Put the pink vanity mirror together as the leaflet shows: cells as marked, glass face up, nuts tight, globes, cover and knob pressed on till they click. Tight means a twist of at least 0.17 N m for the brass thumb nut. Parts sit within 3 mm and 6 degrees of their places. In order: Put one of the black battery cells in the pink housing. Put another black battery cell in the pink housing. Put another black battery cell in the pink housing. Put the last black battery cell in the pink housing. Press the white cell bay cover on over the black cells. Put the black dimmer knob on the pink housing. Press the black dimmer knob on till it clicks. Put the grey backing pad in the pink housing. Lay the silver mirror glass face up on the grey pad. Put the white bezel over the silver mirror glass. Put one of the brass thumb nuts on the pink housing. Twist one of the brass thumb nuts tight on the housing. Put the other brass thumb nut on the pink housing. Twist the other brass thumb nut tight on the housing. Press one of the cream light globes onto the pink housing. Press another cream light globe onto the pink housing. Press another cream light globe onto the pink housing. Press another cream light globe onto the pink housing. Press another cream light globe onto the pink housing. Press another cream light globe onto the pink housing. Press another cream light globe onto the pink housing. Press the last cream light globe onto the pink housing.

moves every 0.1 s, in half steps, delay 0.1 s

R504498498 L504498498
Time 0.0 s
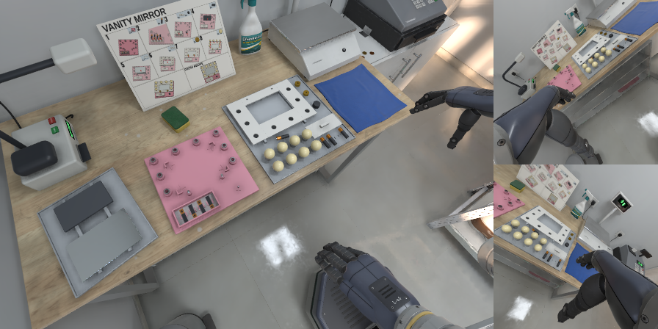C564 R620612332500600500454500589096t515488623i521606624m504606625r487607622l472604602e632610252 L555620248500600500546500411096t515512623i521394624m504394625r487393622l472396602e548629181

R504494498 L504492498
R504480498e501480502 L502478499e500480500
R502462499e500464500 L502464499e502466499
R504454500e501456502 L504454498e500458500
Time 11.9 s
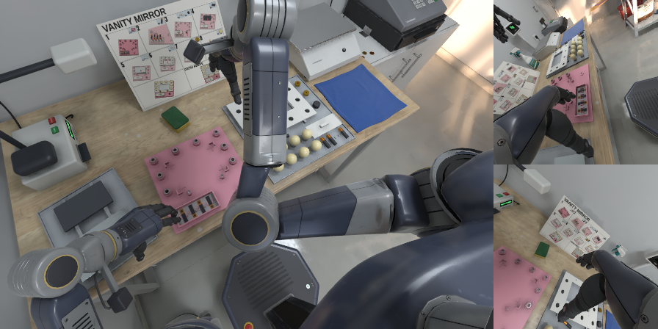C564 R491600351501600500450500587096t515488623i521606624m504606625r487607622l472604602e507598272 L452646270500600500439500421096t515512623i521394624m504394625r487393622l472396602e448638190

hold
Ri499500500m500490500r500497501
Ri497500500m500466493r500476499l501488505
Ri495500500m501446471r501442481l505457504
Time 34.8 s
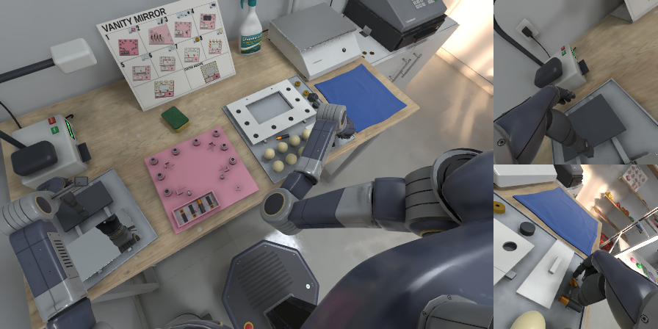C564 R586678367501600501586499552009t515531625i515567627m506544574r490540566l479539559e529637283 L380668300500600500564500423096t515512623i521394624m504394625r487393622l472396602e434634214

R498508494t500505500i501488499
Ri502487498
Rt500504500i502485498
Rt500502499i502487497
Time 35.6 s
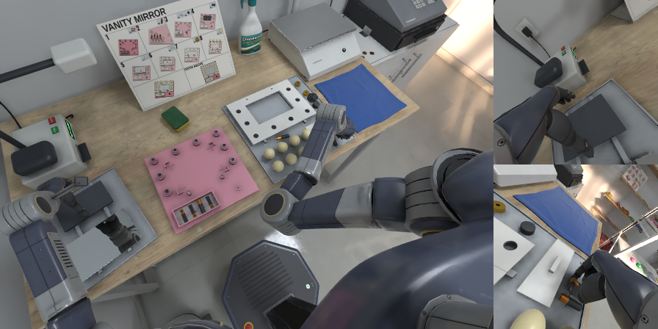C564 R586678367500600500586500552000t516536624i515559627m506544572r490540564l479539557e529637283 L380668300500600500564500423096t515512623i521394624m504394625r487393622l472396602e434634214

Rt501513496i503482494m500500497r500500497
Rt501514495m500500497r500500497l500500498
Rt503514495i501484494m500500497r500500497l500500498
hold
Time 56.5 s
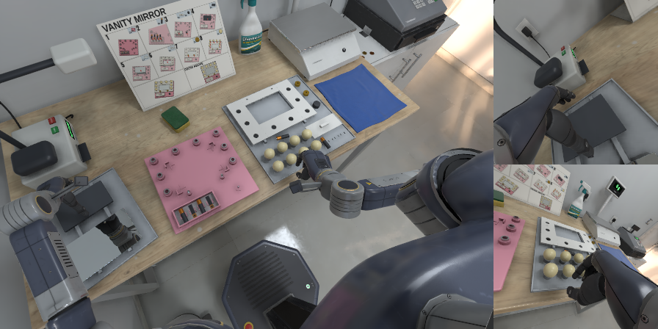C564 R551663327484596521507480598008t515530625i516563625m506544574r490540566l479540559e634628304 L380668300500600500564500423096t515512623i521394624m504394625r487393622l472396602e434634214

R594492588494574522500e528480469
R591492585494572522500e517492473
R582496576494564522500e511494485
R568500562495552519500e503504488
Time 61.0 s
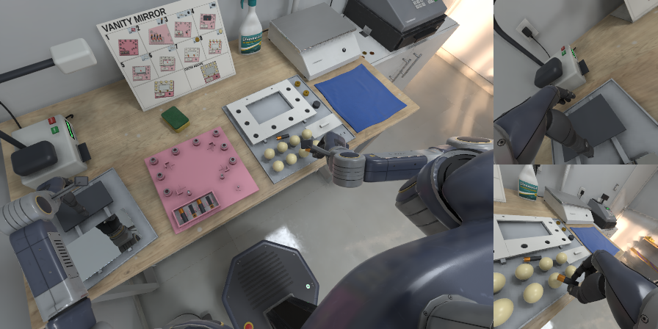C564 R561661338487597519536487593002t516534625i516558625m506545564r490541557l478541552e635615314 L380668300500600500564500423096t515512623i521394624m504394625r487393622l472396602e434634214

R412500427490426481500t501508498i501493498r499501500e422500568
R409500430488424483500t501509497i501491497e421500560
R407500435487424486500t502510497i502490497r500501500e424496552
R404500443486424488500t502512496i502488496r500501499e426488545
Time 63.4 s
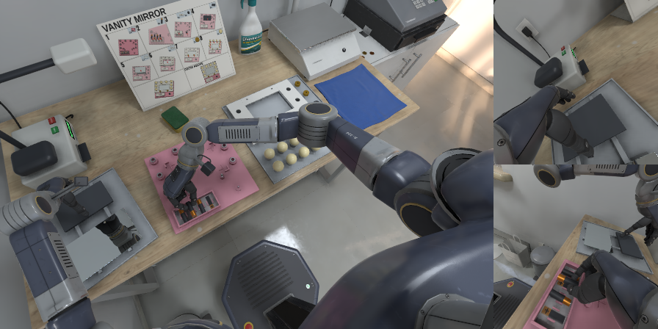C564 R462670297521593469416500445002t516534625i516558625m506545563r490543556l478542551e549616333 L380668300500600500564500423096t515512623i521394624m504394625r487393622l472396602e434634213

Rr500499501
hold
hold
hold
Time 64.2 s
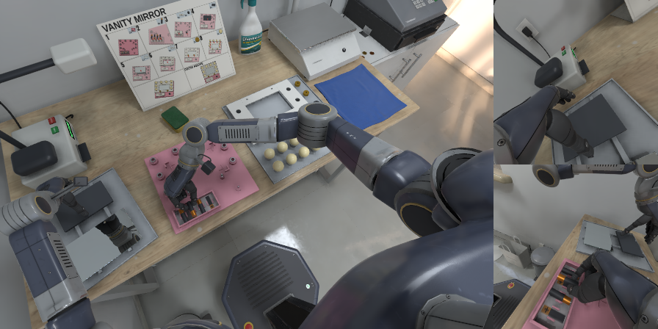C564 R462672298521592466416500446002t516534625i516559625m506544565r490542557l479541552e549616333 L380668300500600500564500423096t515512623i521394624m504394625r487393622l472396602e434634213

R502514499
R504510498
hold
R502500499
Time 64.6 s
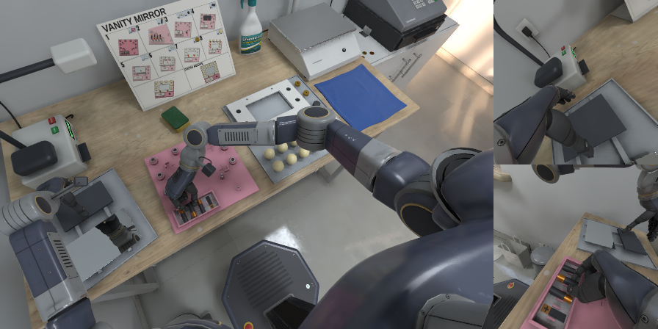C564 R462675297521592466416500446002t516534625i516559625m506544565r490542557l479541552e548618332 L380668300500600500564500423096t515512623i521394624m504394625r487393622l472396602e434634213

hold
hold
Rt501505499i500495499
Rt500502500i500498500
Rt500499500i500501500
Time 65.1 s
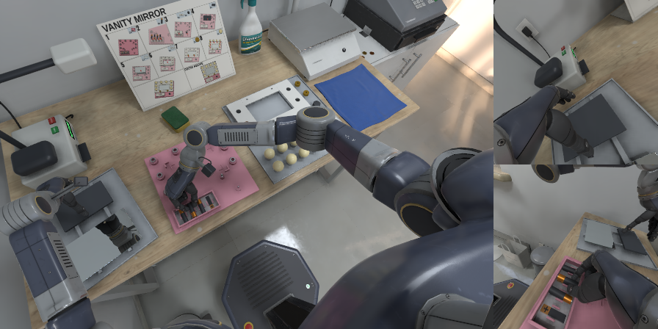C564 R462675297521592466416500446002t516534625i516559625m506544565r490542557l479541552e548618332 L380668300500600500564500423096t515512623i521394624m504394625r487393622l472396602e434634213

Rt500498500i500502500
Rt500495500i500504500
Rt500496500i500503500m500499503r500499504l500499503
Rm500498504
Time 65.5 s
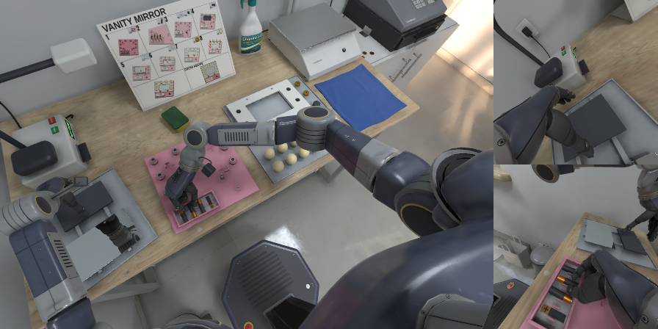C564 R462675297521592466416500446006t516532625i516561626m506544565r490542557l479541552e548618332 L380668300500600500564500423096t515512623i521394624m504394625r487393622l472396602e434634213

Rt499500499m500500507
R504496498r500500502l500500502
R504484498i499500500r500500502
R504470500m500500502r500500502l500500502
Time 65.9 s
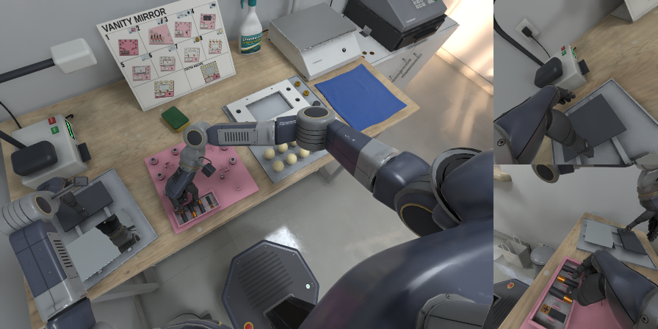C564 R462675297521592466416500446008t515530624i516563626m506543572r490541562l478540555e548618332 L380668300500600500564500423096t515512623i521394624m504394625r487393622l472396602e434634213

R502464499m500500502r500500502
R502464499r500500502l500500502
R504476498r500500502
hold
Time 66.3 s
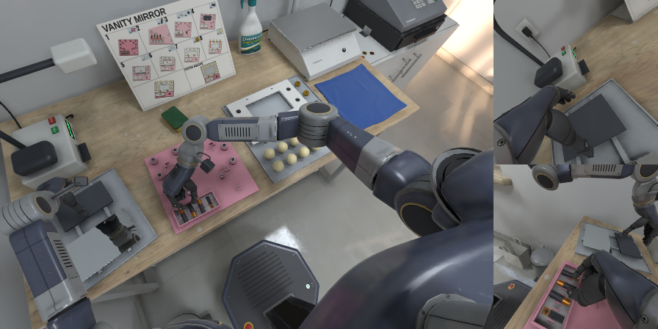C564 R462668297521592467416500446008t515530624i515563626m506543574r490541564l478540558e549615333 L380668300500600500564500423096t515512623i521394624m504394625r487393622l472396602e434634213

Rr500499501
Rl501499501
R507500501t500496500i500504500
R524498516503502501500t500488500i500513500e520494516
R545494535507504501500t500480500i500520500e546492526
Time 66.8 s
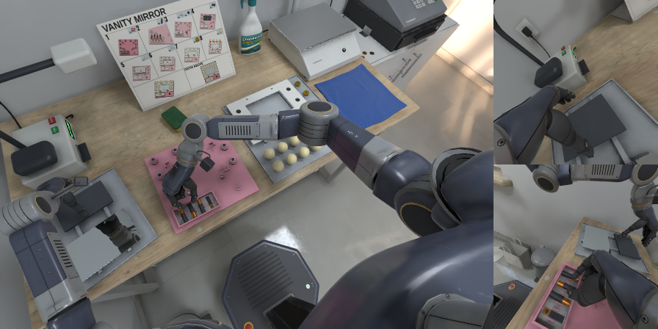C564 R462667298521592466416500446009t515529624i515564626m506544574r490540566l479539559e549615334 L380668300500600500564500423096t515512623i521394624m504394625r487393622l472396602e434634213

R571490559510506504500t500483500i500517500e577496532
R590490573511506506500e598498532
R596490578513506505500e604498525
R596490578513508505500e605494516
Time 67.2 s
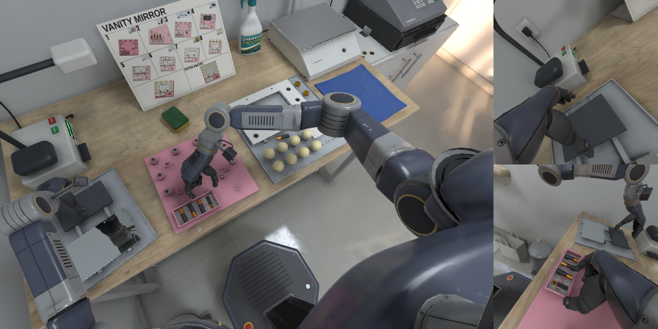C564 R476666310517595472414501450039t515510624i515584626m506544574r490540566l479539559e566614341 L380668300500600500564500423096t515512623i521394624m504394625r487393622l472396602e434634213

R596490578512508503500e603494506
R595490581512508503500e599494497
R595490581513508505500e596494490
R597490580513506505500e591492485
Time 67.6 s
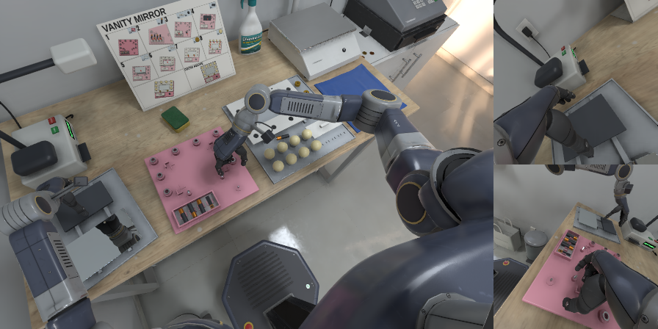C564 R497664328512597481410502456041t515509624i515585626m506544574r490540566l479539559e590613342 L380668300500600500564500423096t515512623i521394624m504394625r487393622l472396602e434634213

R597492580513506505500e585494479
R596492578511508506500e580496473
R596490578511508506500e572496469
R594490577513508505500e561496470
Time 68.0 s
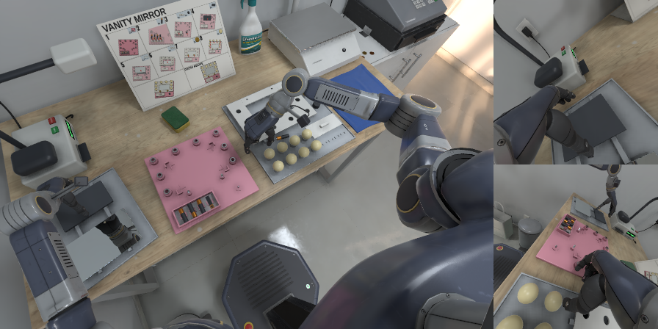C564 R518662346506599490408502461041t515508624i515585626m506544574r490540566l479539559e610612337 L380668300500600500564500423096t515512623i521394624m504394625r487393622l472396602e434634213

R584492571511508506500e548500471
R572496561509506505500e536498476
R550508542505504502500e520502485
R527516523504504500500e508506492
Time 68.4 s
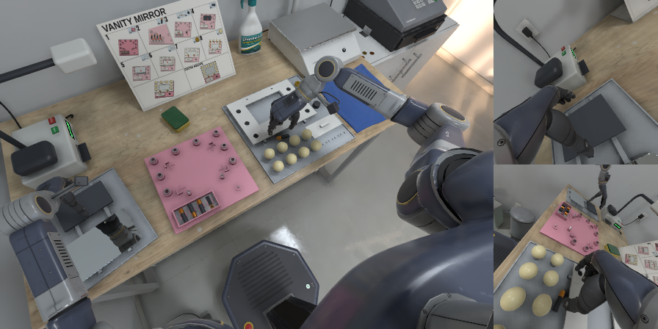C564 R537661362501600498406500467041t515508624i515585626m506544574r490540566l479539559e622611330 L380668300500600500564500423096t515512623i521394624m504394625r487393622l472396602e434634213

R512512508
hold
hold
hold
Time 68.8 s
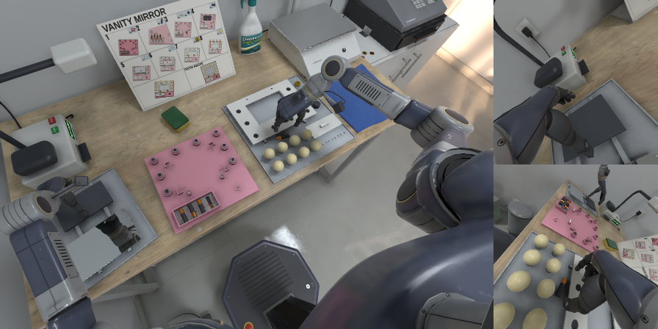C564 R541663366500600500405500469041t515508624i515585626m506544574r490540566l479539559e624612328 L380668300500600500564500423096t515512623i521394624m504394625r487393622l472396602e434634214

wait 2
R499500498
hold
R499500498
hold
R501498497
R501502497
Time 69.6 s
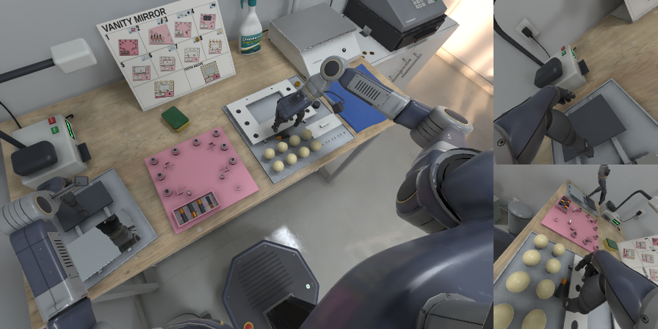C564 R540663366500600500405500468041t515508624i515585626m506544574r490540566l479539559e623612328 L380668300500600500564500423096t515512623i521394624m504394625r487393622l472396602e434634214

R502520499501500502500
R500540500
R500552500
R500556500500502500500e489522494
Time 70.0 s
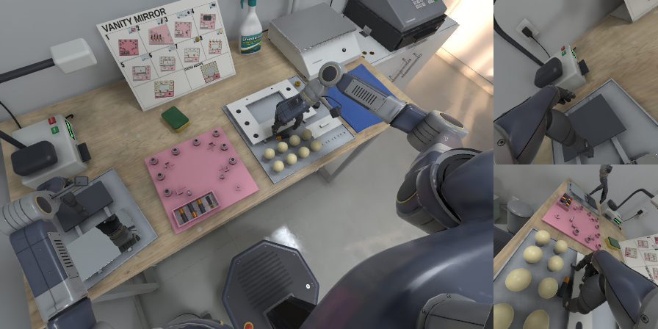C564 R540669366500600500405500468041t515508624i515585626m506544574r490540566l479539559e623615327 L380668300500600500564500423096t515512623i521394624m504394625r487393622l472396602e434634214

R502544499e492514497
R501528497
R501514497
hold
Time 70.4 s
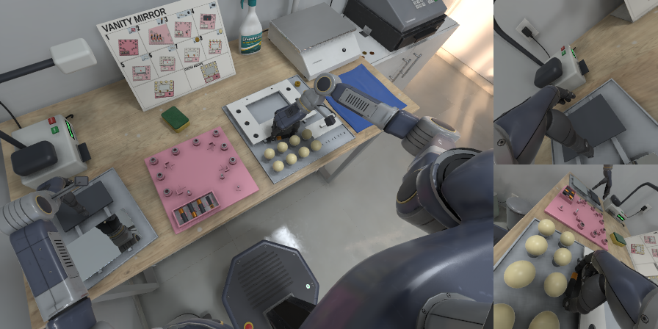C564 R540678366500600500405500469041t515508624i515585626m506544574r490540566l479539559e621619326 L380668300500600500564500423096t515512623i521394624m504394625r487393622l472396602e434634213

hold
hold
Rt501506500i500496500
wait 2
Rt500504500i500496500
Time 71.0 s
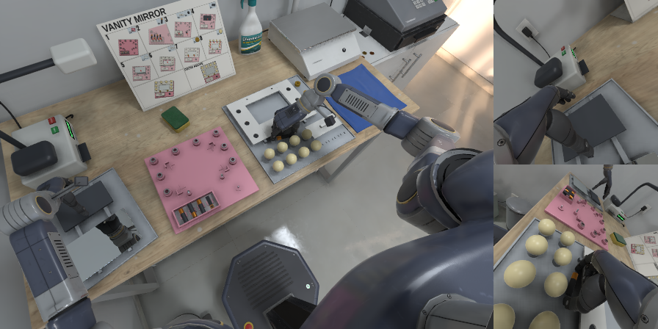C564 R540678366500600500405500469037t515512624i515584626m506544574r490540566l479539559e621619326 L380668300500600500564500423096t515512623i521394624m504394625r487393622l472396602e434634214

Rt500504500i500495500
Rt500499500
hold
Ri500495500
hold
Ri500495500
Ri500495500
hold
Ri501494500
hold
Ri501494500
Ri500494499
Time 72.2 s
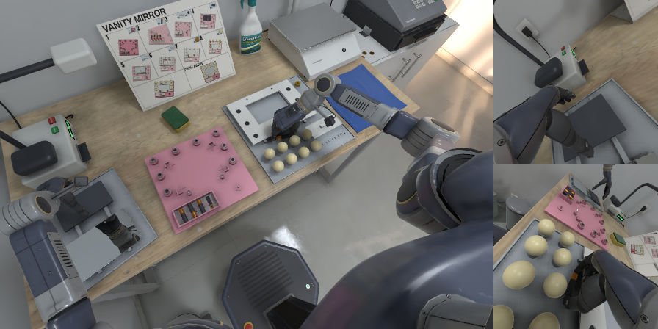C564 R540678366499600500405499469034t515512624i515578626m506544574r490540566l479539559e621619326 L380668300500600500564500423096t515512623i521394624m504394625r487393622l472396602e434634214

Ri500493499
hold
Ri500498500
Rt500505500i501496500
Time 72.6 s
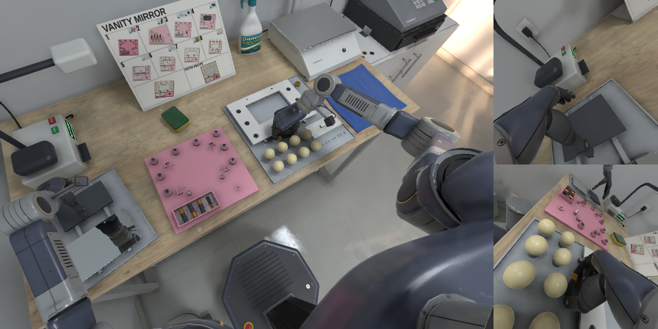C564 R540678366499600500405499469033t515512624i515575625m506544574r490540566l479539559e621619326 L380668300500600500564500423096t515512623i521394624m504394625r487393622l472396602e434634214

Rt500510500i501492499m500500497r500500497l500500498
Rt500511499i501489498l501500497
Rt500510499i501488498m500500497r500500497
Rt500510499m500500497r500500497l501501497
R502490499m500500497r500500497
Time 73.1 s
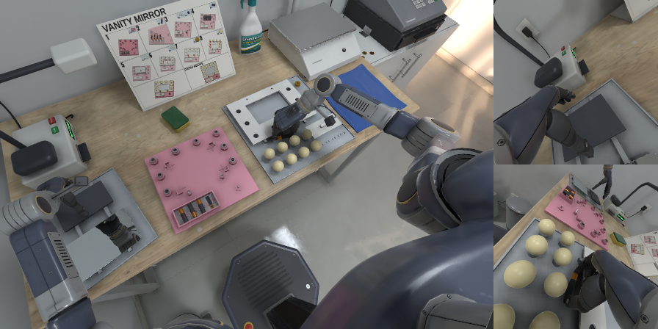C564 R540678366500600500405500469030t515514624i515574625m506544571r490540563l479539556e621619326 L380668300500600500564500423096t515512623i521394624m504394625r487393622l472396602e434634214

R501470497m500500497r500500497l500500498
R483452490501494502500t501511499m500500497r500500497l500500498
R450450474500486500500e474478531
R420462460500478500500m500500497r500501498l500501498e451478543
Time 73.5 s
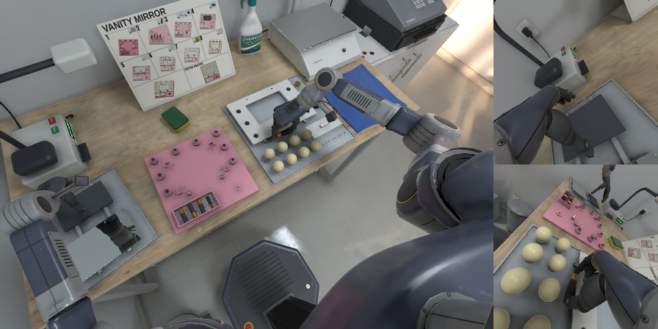C564 R537671365499600500406499466030t515514625i515573625m507544567r490540559l479540553e621617327 L380668300500600500564500423096t515512623i521394624m504394625r487393622l472396602e434634214

R402482453500472500500e430488545
R396496451500470500500e417494544
R396498449500470500500m500501498r499501499l500501499e408496539
R396498449500472500500e400494532
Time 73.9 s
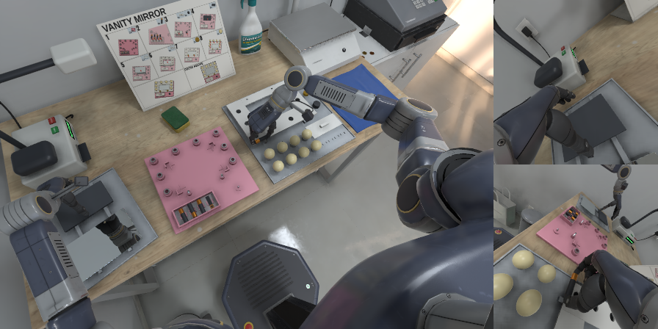C564 R515668355500600500415500447030t515514625i515573625m507544564r490541558l479541552e607614337 L380668300500600500564500423096t515512623i521394624m504394625r487393622l472396602e434634214

R397498446500472500500e395490525
R397498448501470502500r500501499e390492517
R396498449501470502500e383492506
R398498450501472502500e377490496
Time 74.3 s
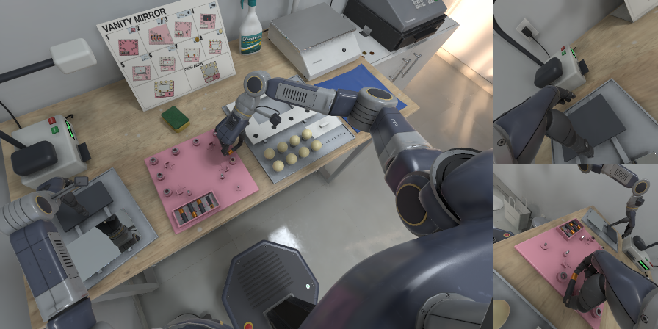C564 R491668343500600500429500429030t515514625i515573625m507545563r490542556l478542551e584612343 L380668300500600500564500423096t515512623i521394624m504394625r487393622l472396602e434634213

R402498453501474502500e381484486
R414500456501476502500
R430502463501480502500
R451508473500486500500
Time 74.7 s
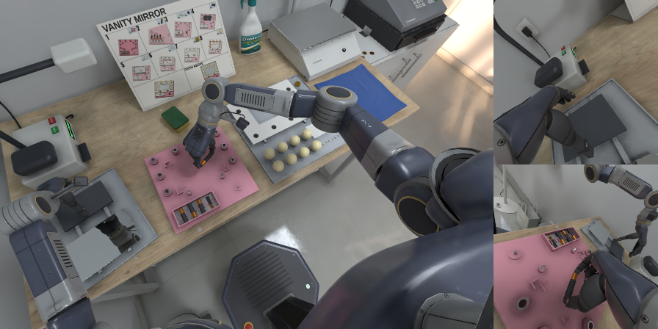C564 R470668334500600500445500417030t515514625i515573625m507545563r490542556l478542551e558609340 L379668300500600500564500423096t515512623i521394624m504394625r487393622l472396602e434634213

R472516486500492500500
R491516495501496502500
R501508497
hold
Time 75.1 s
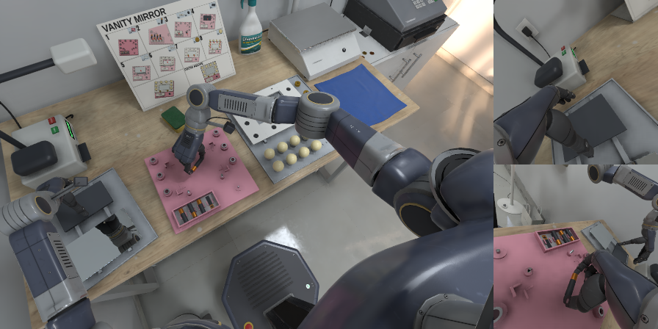C564 R464671331500600500450500414030t515514625i515573625m507545563r490542556l478542551e547609335 L380668300500600500564500423096t515512623i521394624m504394625r487393622l472396602e434634213

hold
hold
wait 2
R504498500
hold
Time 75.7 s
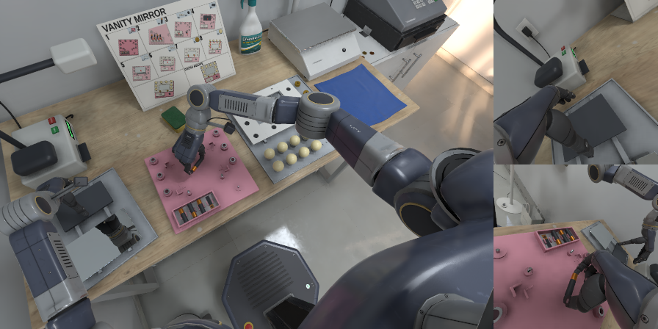C564 R464671331500600500450500414030t515514625i515573625m507545563r490542556l478542551e548609336 L380668300500600500564500423096t515512623i521394624m504394625r487393622l472396602e434634213

hold
hold
R503504497
R503512497498500501500
R503518497
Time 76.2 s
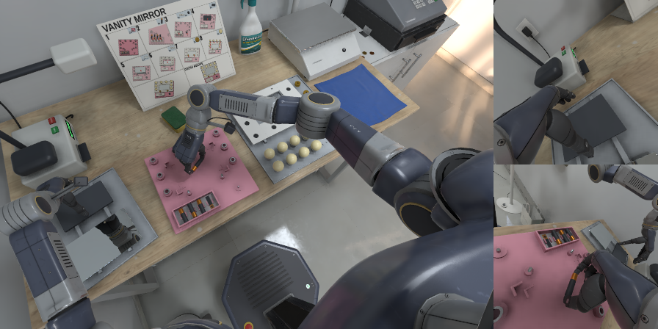C564 R464671331500600500449500414030t515514625i515573625m507545563r490542556l478542551e548610335 L380668300500600500564500423096t515512623i521394624m504394625r487393622l472396602e434634213

R504518498
R502514499
R502510499
hold
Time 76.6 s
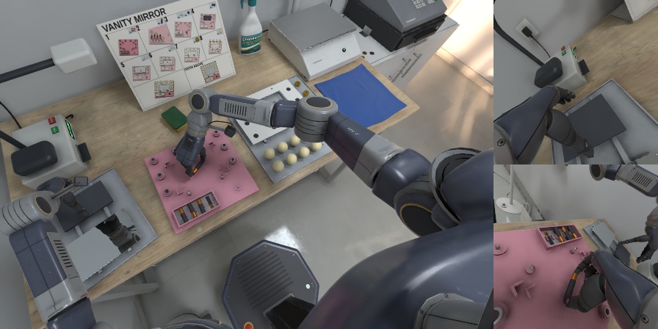C564 R464675331500600499449499414030t515514625i515573625m507545563r490542556l478542551e547612334 L380668300500600500564500423096t515512623i521394624m504394625r487393622l472396602e434634213

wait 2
Rt500505499i501494499
Rt499500500i500499500
Rt500499500i500502500
Rt500498500i500503500
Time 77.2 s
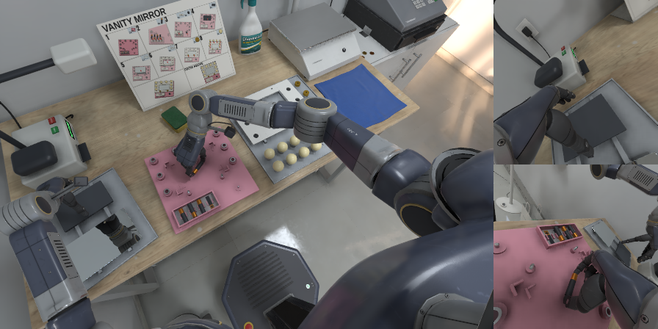C564 R464676331500600499449499414032t515513624i515574625m507545563r490542556l478542551e547612334 L380668300500600500564500423096t515512623i521394624m504394625r487393622l472396602e434634213

Rt501497500i500504500
Rt500493500i500509500m500499503r500499502l500499501
Rt500496500m500499506l500499504
Rt500499500m500500506r500499506l500499503
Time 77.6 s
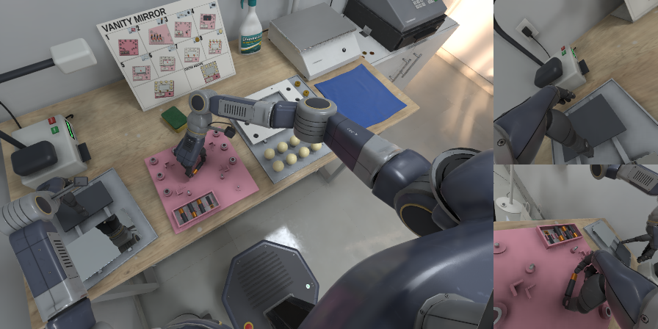C564 R464676331500600499449499414038t515509624i515580625m507544563r490542557l478541551e547612334 L380668300500600500564500423096t515512623i521394624m504394625r487393622l472396602e434634213

Rm500500506r500499504l501499505
Rt500501500m500500505
R504492498t500501500m500500504r500500502l501499504
R504478498r500500502l500500502
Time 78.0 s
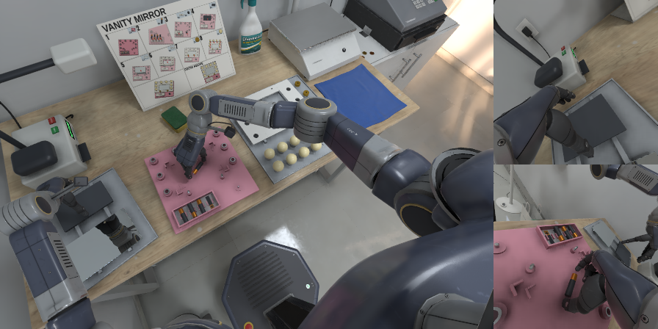C564 R464676331500600499450499414041t515508624i515585625m507544572r490540562l479540557e546612334 L380668300500600500564500423096t515512623i521394624m504394625r487393622l472396602e434634213

R504468498r500500502l500500502e501484508
R504464498m500500501r500500502e502480510
R504472498r500500502e501486506
R504486498
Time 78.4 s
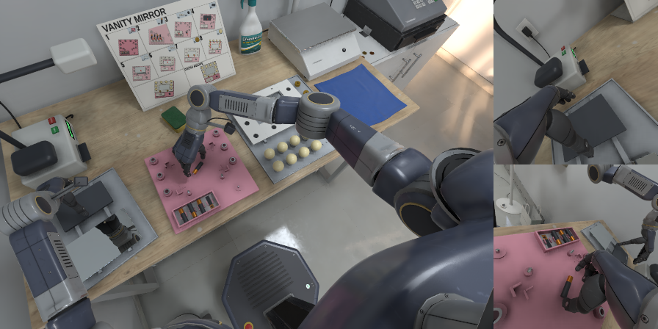C564 R464670331500600499450499414041t515508624i515585625m507544574r490540565l479539559e548609336 L380668300500600500564500423096t515512623i521394624m504394625r487393622l472396602e434634213

hold
hold
R502498499500514500500t500508500i501491500
R504496498500534500500t500511500i501488500
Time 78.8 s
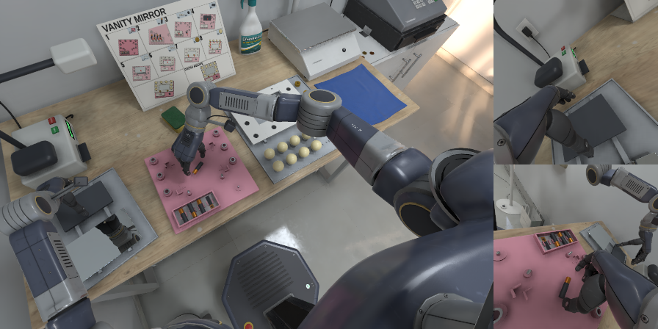C564 R464669331500600499449499414041t515508624i515585625m507544574r490540566l479539560e548608336 L380668300500600500564500423096t515512623i521394624m504394625r487393622l472396602e434634213

R504494500500554500500t500511500i500488500
R504494500500568500500t500510500i500489500e564502523
R504494498500574500500t500509500i500495500
R504492498500574500500t500501500i500499500
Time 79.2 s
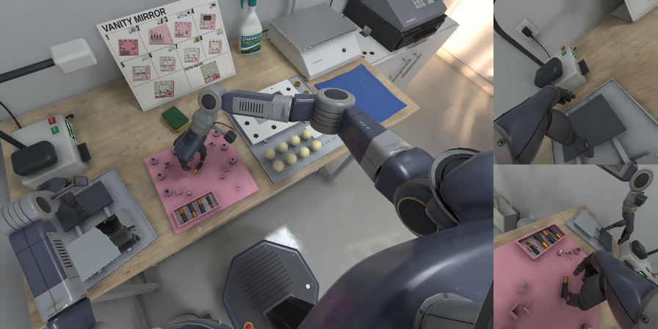C564 R464668331500600499421500439021t515521625i515570625m507544574r490540566l479539560e559610340 L380668300500600500564500423096t515512623i521394624m504394625r487393622l472396602e434634213

R502494499500574500500t500503499i500494499m500500499r500500499l500500499
R502496499500574500500t500503500i500498500m499500500r500500501l500499500e522510501
R504496498500574500500t500503499i500498499r500501500e513536490
R502496499500572500500t500501500i500501500r500500501
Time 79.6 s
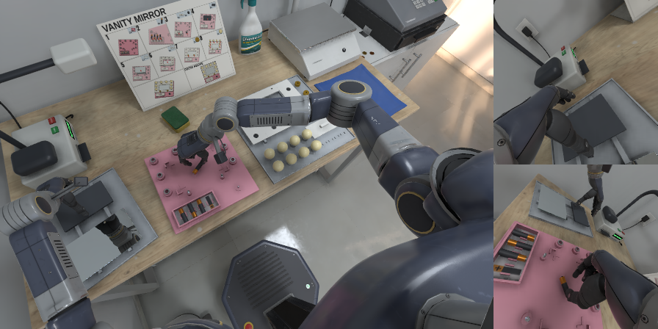C564 R464667331500600500400500490014t515526624i515565625m506544574r490540566l478539559e568609343 L380668300500600500564500423096t515512623i521394624m504394625r487393622l472396602e434634213

R503498501500566500500t500502500i500497500r500500499
R502500499502560499500t500506499i500493499m501500498r500500498l501501498
R502504499502544499500t500500501i500501500m501500500r499500500l501501500
R502510499500528500500t500498501m500500501r500500501
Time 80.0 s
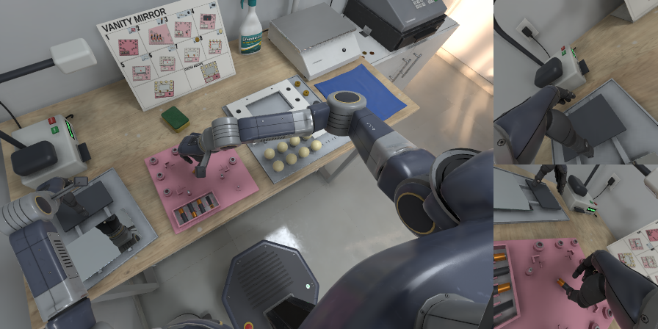C564 R464667331500600500408500540009t515529624i516562625m506544574r490540565l479539559e566614340 L380668300500600500564500423096t515512623i521394624m504394625r487393622l472396602e434634213

R503510501500514500500l500500501
hold
hold
Ri499500500
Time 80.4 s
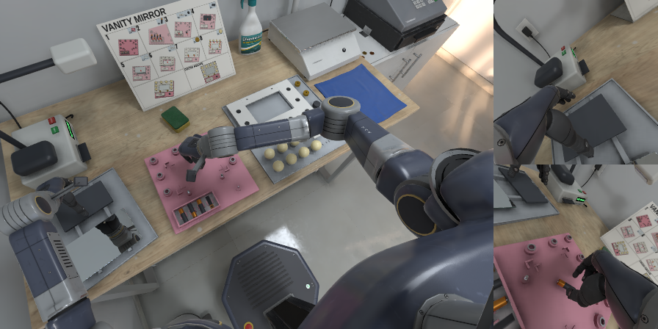C564 R464668331500600500414500551012t515527625i516566625m506544575r490540566l479539560e564616339 L380668300500600500564500423096t515512623i521394624m504394625r487393622l472396602e434634213

R504500498
R504514500
R507532501500498500500
R507536501e504512494
R504528500e500508496
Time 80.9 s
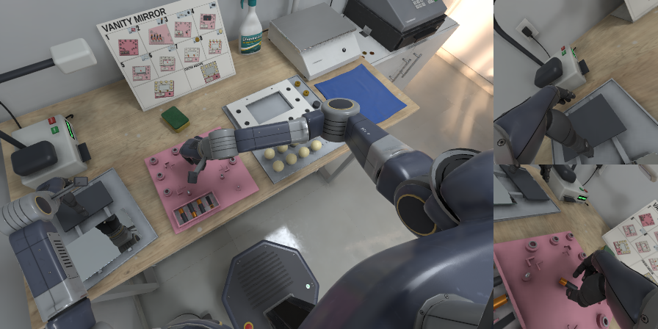C564 R465672331500600500414500550013t515527625i515566625m506544575r490540566l479539560e564618338 L380668300500600500564500423096t515512623i521394624m504394625r487393622l472396602e434634213

R502516499e498506496
R502506499e499502498
hold
Rt500501499
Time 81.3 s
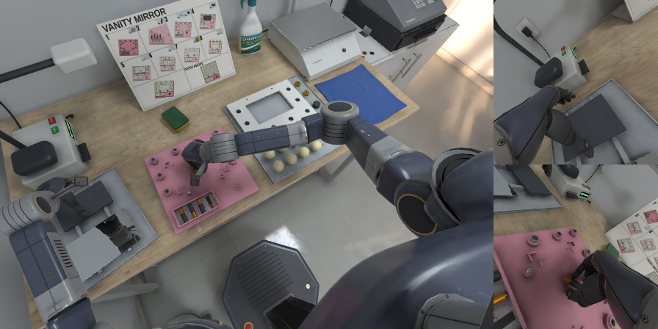C564 R465676331500600500414500550013t515527625i515566625m506544575r490540566l479539560e565619338 L380668300500600500564500423096t515512623i521394624m504394625r487393622l472396602e434634213

Rt500504499i500499500
Rt500506500i500496501
Rt500504500i500496500
Rt500504500i501495500
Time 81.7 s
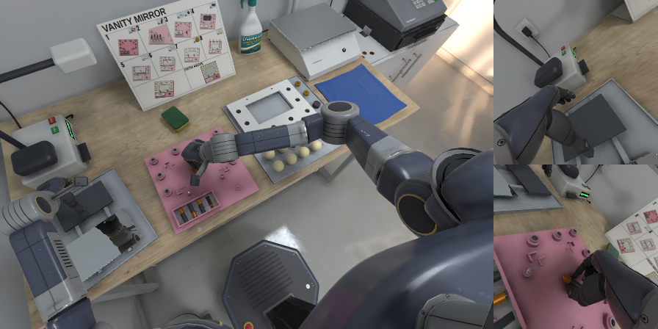C564 R465676332500600500414500550008t515531624i515564626m506544575r490540566l479539560e565619338 L380668300500600500564500423096t515512623i521394624m504394625r487393622l472396602e434634213

Rt500504500i501493500
Rt500504500
Rt500504500i501492499
Rt500501499i501494498
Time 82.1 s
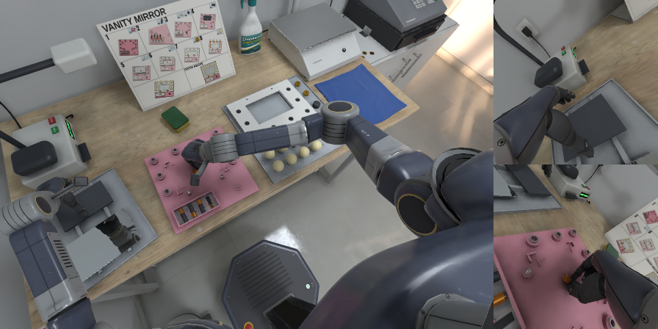C564 R465676332500600500414500550003t515535625i515561627m506544575r490540566l479539560e565619338 L380668300500600500564500423096t515512623i521394624m504394625r487393622l472396602e434634213

Rt500506498i501489497m500500498r500500499l500500499
Rt501512496i502485495m500500497r500500497l500500497
Rt502516495i503484494m500500497l501500497
Rm500500497r500500497
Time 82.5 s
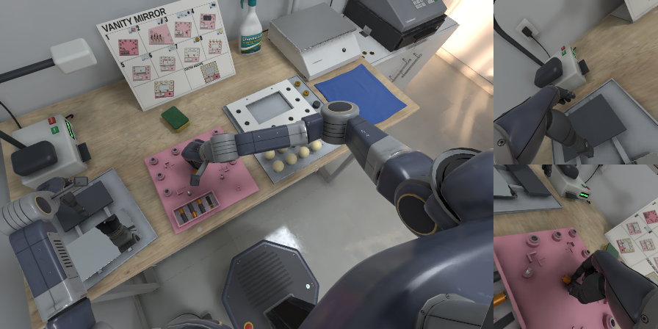C564 R465676332500600500414500550001t515535624i516559626m506544572r490540564l479539558e565619338 L380668300500600500564500423096t515512623i521394624m504394625r487393622l472396602e434634213

R504500498m500500497r500500497l501501498
R506486493500496500500t501515495m500500497l500500498
R507470486500488500500i502484495m500500497r500500497l500500498
R515464470500468500500m500500497l500500498
